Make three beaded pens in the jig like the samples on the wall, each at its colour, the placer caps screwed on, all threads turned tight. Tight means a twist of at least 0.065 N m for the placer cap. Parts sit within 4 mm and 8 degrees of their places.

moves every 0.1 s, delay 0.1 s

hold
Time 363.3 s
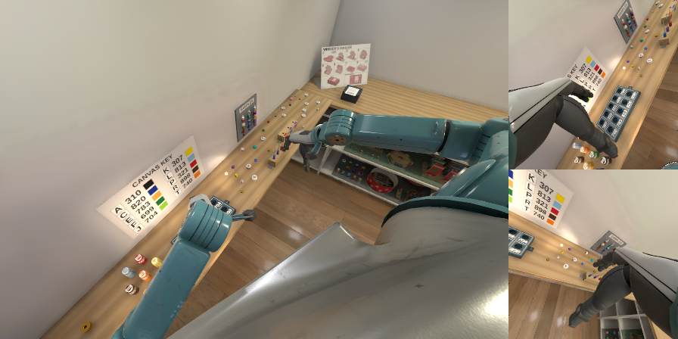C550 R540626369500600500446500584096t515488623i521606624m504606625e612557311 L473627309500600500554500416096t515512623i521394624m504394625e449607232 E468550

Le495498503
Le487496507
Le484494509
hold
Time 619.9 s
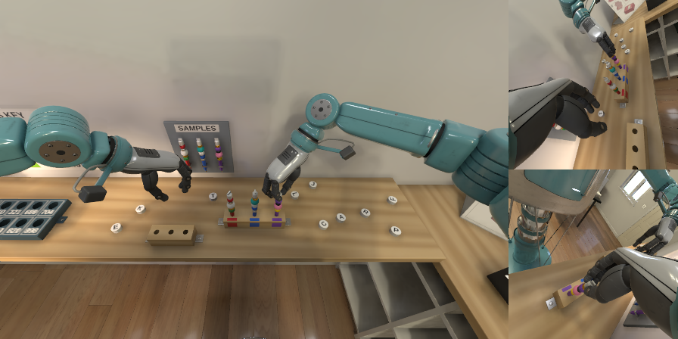C545 R521602331501600500405501468004t512537623i524554625m506558625e600548298 L452590322500600500429501430030t515476625i524431625m506431625e375536260 E500545

R500499500500546501500m500492497e526485486 L467499493500487500500
R500499500500542501500t507508498i499498499m500493497 L478500495499492500500
R500500499500540501500t505505499i500501500m500494498e511492493 L486500498499495501500
R500500499500539500500e505512495 L494500499
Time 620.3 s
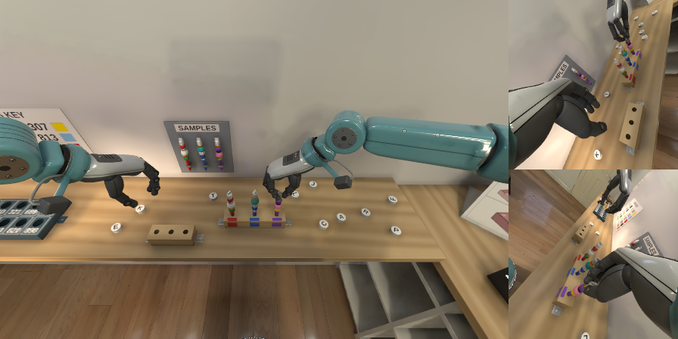C545 R521602330501600500405501532003t515538624i523551624m506560626e608542293 L439590319500600500442500419030t515476625i524431625m506431625e372538250 E500545

R500500500500539500500t500504499m500492497e500528497
R500499502501527501500 L501500500500500500500
R500499502501511501500t499504499
Rt500502499m500495497
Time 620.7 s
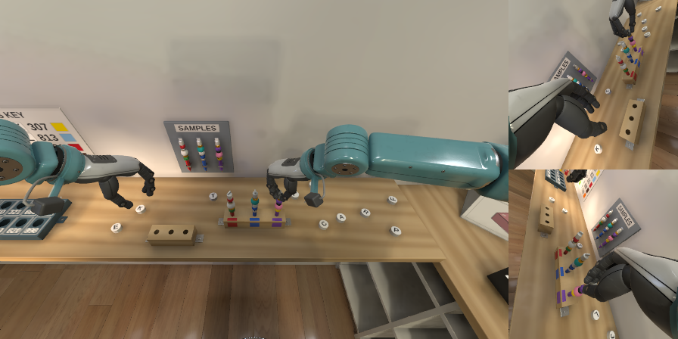C545 R521602330500600500429500570005t516537624i523553624m507559626e608550292 L438590319500600500443500418030t515476625i524431625m506431625e372538249 E500545

hold
Rt500503499m499495498
hold
Rt500504499
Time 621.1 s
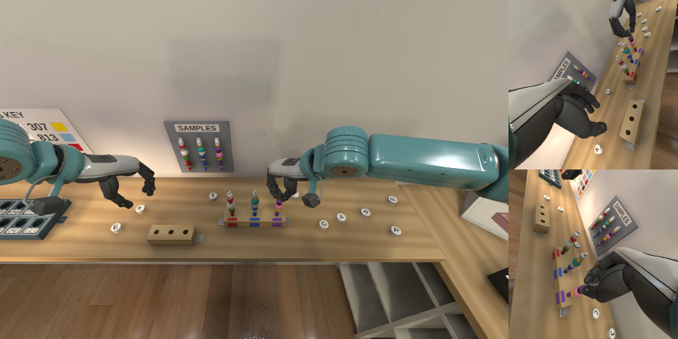C545 R521602330500600501429500570006t516535624i523553624m506559626e608550292 L438590319500600500443500418030t515476625i524431625m506431625e372538249 E500545

Rt500502499m500498499
R501499500500498500500t500501500m501500500
R502499500499495500500t500499500i500501500m501501500
R502499500500493500500t500498500i500502500m500502500
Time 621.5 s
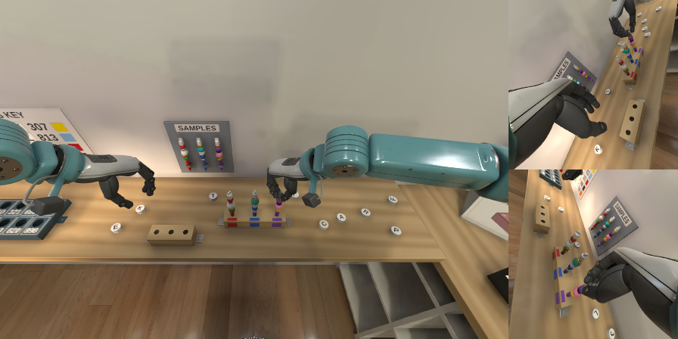C545 R521601330500600501427500569007t516535625i523554624m507560626e609550292 L438590319500600500443500418030t515476625i524431625m506431625e372538249 E500545

R501500500500484499500t500498500i500503500m500502499
R500501500499470499500t500497500i500503500m500503499
R500500501499460500500t500497500i500504500m500503500
R500500502500457501500
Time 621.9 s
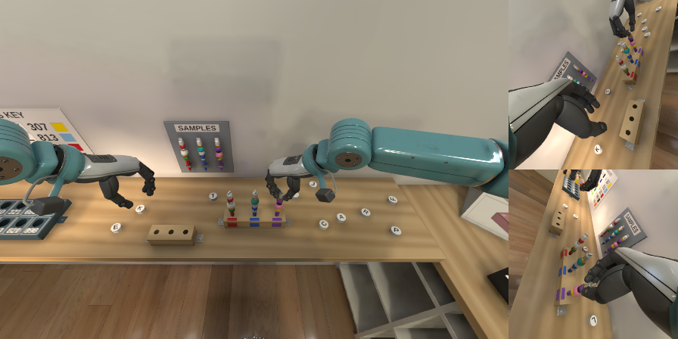C545 R522601330501600500409501542013t516532625i523557624m507563625e609548292 L438590319500600500443500418030t515476625i524431625m506431625e372538250 E500545

R500500502500456501500i500504501
R499500501500452500500i500504501
R499500500500448500500t499499500e464504519
R499500500500446500500i500502500
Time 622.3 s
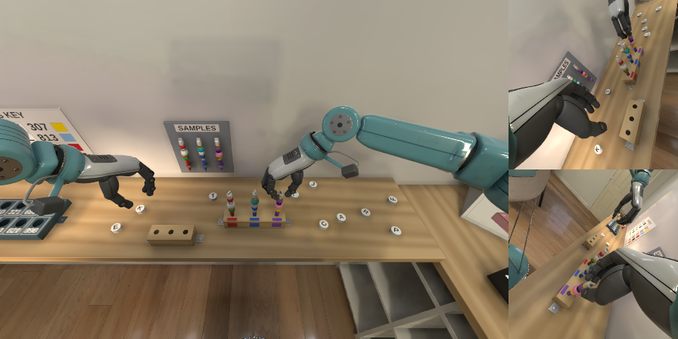C545 R521601331501600500406500466018t516530624i523562625m507564626e598551298 L438590319500600500443500418030t515476625i524431625m506431625e371538249 E500545

R499500501500446500500
R498500501500446500500e446492518
R498500501501446499500
R499499501501460499500
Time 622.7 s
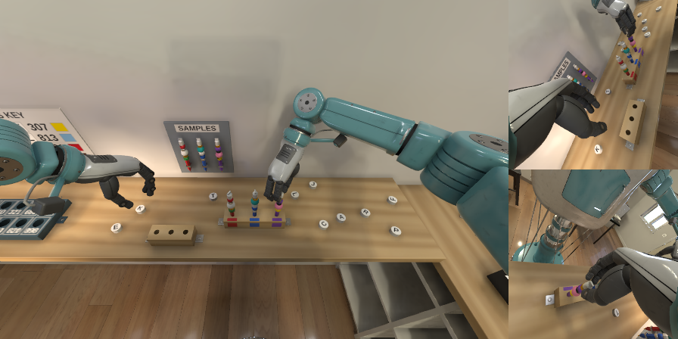C545 R521601331499600500450499413019t515530624i524563625m507564626e576549305 L438590319500600500443500418030t515476625i524431625m506431625e371538249 E500545

R500500500500482499500
L500500500
hold
Rt500501500m500499500
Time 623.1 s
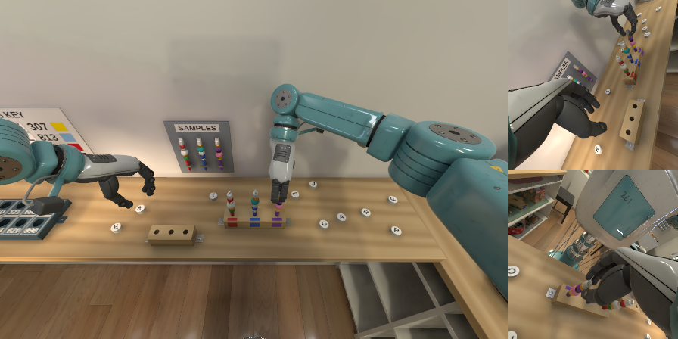C545 R521601331500600500474500403019t515530624i524563625m507564626e571549306 L438590319500600500443500418030t515476625i524431625m506431625e371538249 E500545

R501500500t500506500i500496500m500494500
R502500501501503500500
R502500501501505500500t500505500i500496500m500494500
R501501501500505500500t500504500i500495500
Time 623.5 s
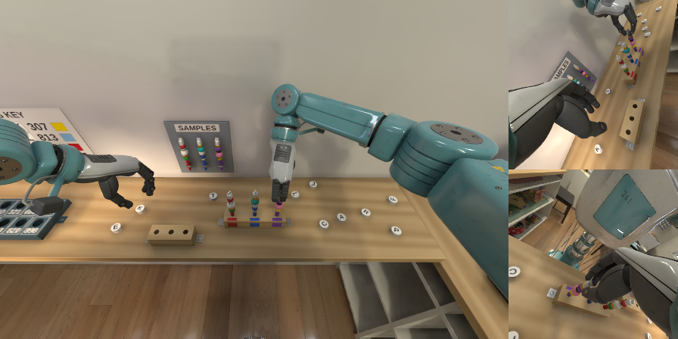C545 R521601331500600501471501404010t515534625i524560625m507559626e572549306 L438590319500600500443500418030t515476625i524431625m506431625e371538249 E500545

R500501501500508500500t501505498i500498499m499498498
R501501500500514500500t501511496i499496498m499495497e513499499
R501501499500526500500t502514495i499494498m499494497
R501501499500540500500i498493497m500496498
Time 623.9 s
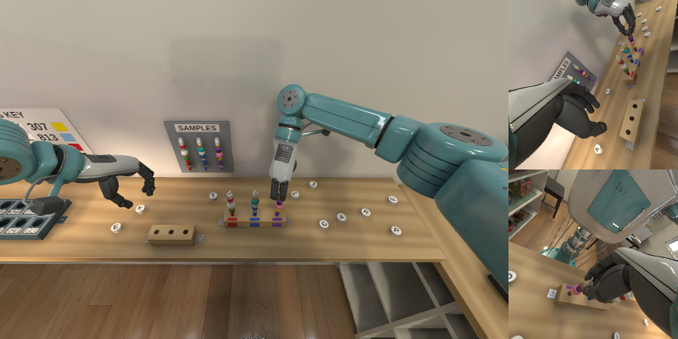C545 R522602332501600501449501414004t514538623i524560625m506555624e579549305 L438590319500600500443500418030t515476625i524431625m506431625e372538249 E500545

R500500499500548500500t503513495i498491497m500496498e548503486
R500500499500550501500
R500500498500551501500i498491497m500495498
R500500498500551501500t505512496m500494498e539491481
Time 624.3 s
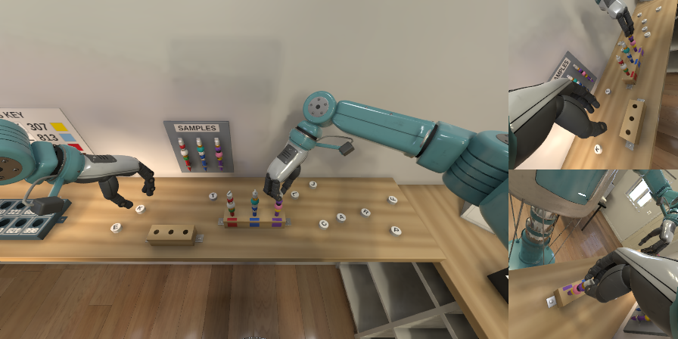C545 R521602331501600500408501460003t512539623i524559625m506556624e598550298 L438590319500600500443500418030t515476625i524431625m506431625e371538249 E500545

R499500498501548501500
R499500499501543501500
R499500498500540501500t509511497
R499500498500540500500e508506494
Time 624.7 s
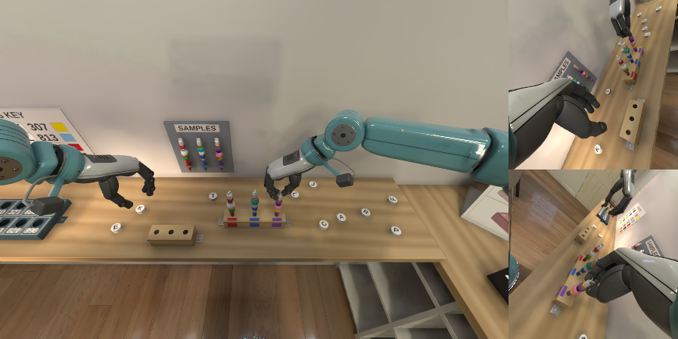C545 R521602330501600500406501534000t510540622i524558625m506553624e608545293 L438590319500600500443500418030t515476625i524431625m506431625e371538249 E500545

R499500498500541500500t511509497i498493497m500498499e502526495
R499499499501532501500t511508498i498493498m500499500e498528497
R499499500501516501500t511505499i499493498
Ri498492497
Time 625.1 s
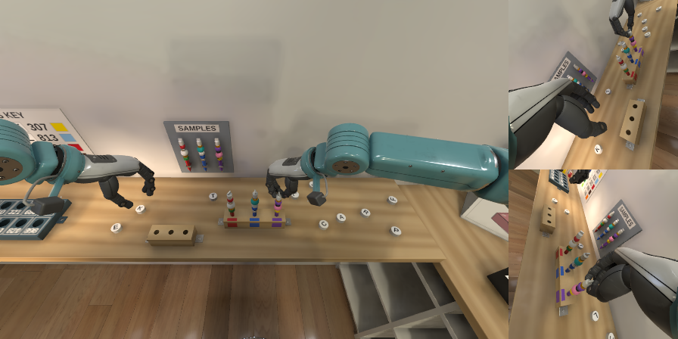C545 R521602330500600501429500570000t512541623i524559625m506552624e608553291 L438590319500600500443500418030t515476625i524431625m506431625e371538249 E500545

Rt504506498i499494498m500499499
R499500498t501504498
Rt501504499m500499500
Ri500496499
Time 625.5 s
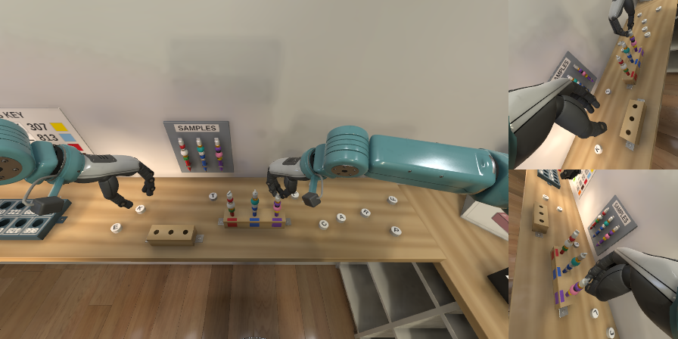C545 R521601330500600501429499571000t514542622i523557625m506552623e608553291 L438590319500600500443500418030t515476625i524431625m506431625e371538249 E500545

Rt502500500i500499499m500503500
Rt501492501i500504500m500509501
Rt501487501i500507500m500511501
Rt502487502i500507501m500510502
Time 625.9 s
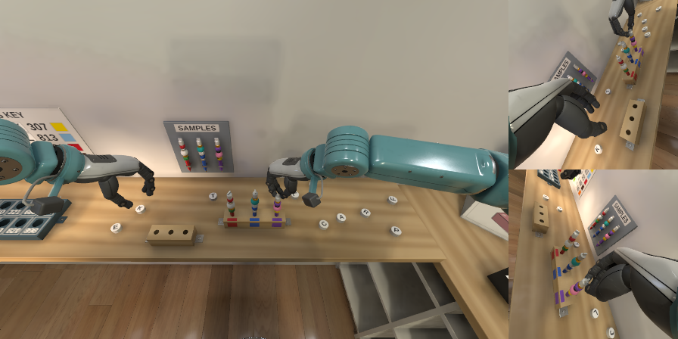C545 R521601330500600501429499571007t514538623i524560625m507558624e608553291 L438590319500600500443500418030t515476625i524431625m506431625e371538249 E500545

Rt501491501m500505501
Rt500497500m500502500
hold
Rt500501500
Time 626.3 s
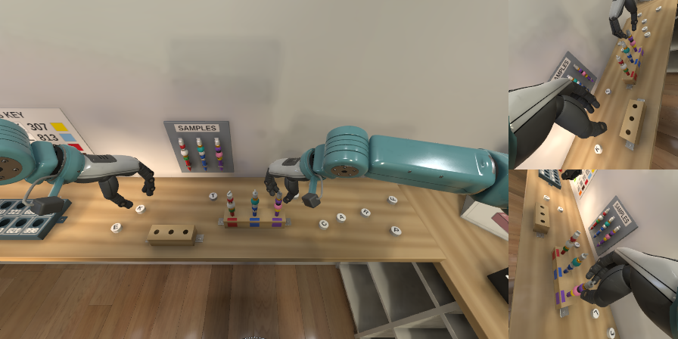C545 R521601330500600501429500570023t515528624i524566626m507565625e608553292 L438590319500600500443500418030t515476625i524431625m506431625e371538249 E500545

R500500500500499500500
R500500500500497500500
R500499500500493500500
R500499501500488500500
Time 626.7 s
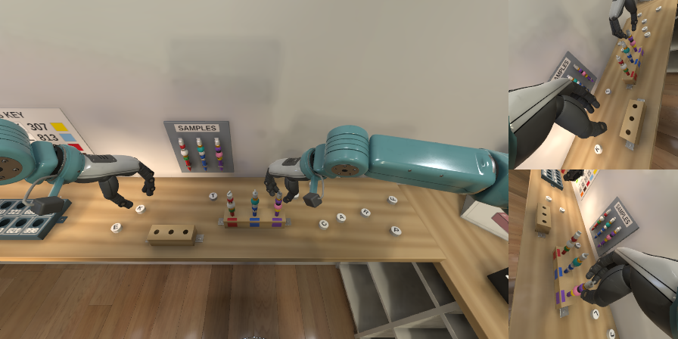C545 R521601330500600501424500565022t515528624i524566626m507565625e609553291 L438590319500600500443500418030t515476625i524431625m506431625e371538249 E500545

R501500500500484500500
R501500500500484500500
R500500500500490500500
hold
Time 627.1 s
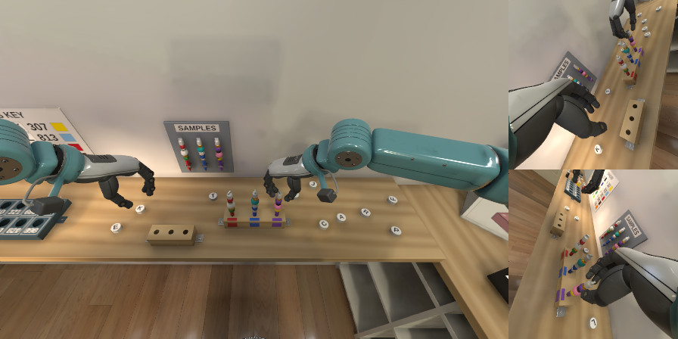C545 R521601330500600501414500550022t515528624i524566626m507565625e609552291 L438590319500600500443500418030t515476625i524431625m506431625e371538249 E500545

R500500500500499500500
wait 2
Rt500498500i500502500m500502500
R500501500
Ri500501500
